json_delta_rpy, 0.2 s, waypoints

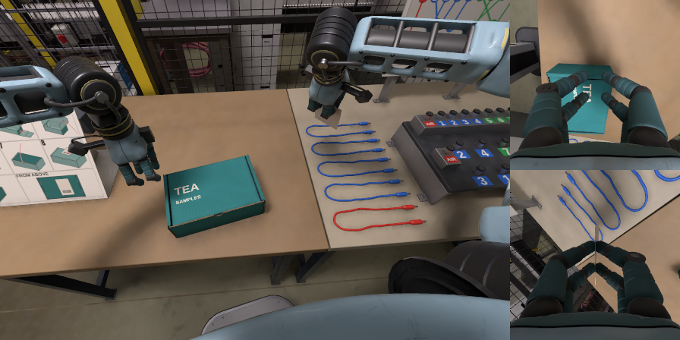R 514 -326 207, 30 -38 -87, -47 74 -49, 0, tips 19 -5 131, 19 6 130, -19 6 130, -19 -6 130. L 469 136 153, -1 0 -100, 100 5 -1, 17, tips 19 16 131, 19 -17 131, -19 -17 131, -19 17 131. Base. Camera 124 -21 566, 56 -16 -81, -28 -96 0

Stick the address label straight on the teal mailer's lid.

{"right": {"position": {"x": -18.5, "y": 56.6, "z": -3.2}, "rotation": {"roll": -1.5, "pitch": -2.0, "yaw": 10.5}, "thumb": {"thumb_x": -0.1, "thumb_y": 12.4, "thumb_z": -6.3}, "index": {"index_x": 0.0, "index_y": -15.4, "index_z": -7.7}, "middle": {"middle_x": 0.0, "middle_y": -14.2, "middle_z": -7.4}, "ring": {"ring_x": 0.0, "ring_y": 17.6, "ring_z": -9.9}}, "left": {"position": {"x": 9.7, "y": -4.5, "z": -0.6}, "rotation": {"roll": -0.3, "pitch": -0.7, "yaw": -1.9}, "grip": 0.06, "thumb": {"thumb_x": 0.0, "thumb_y": -6.3, "thumb_z": -1.7}, "index": {"index_x": 0.0, "index_y": 9.1, "index_z": -2.7}, "middle": {"middle_x": 0.0, "middle_y": 8.6, "middle_z": -2.7}, "ring": {"ring_x": 0.0, "ring_y": -8.6, "ring_z": -2.7}}, "base": {"forward": -0.1, "left": 0.1, "turn_left": 0.0}}
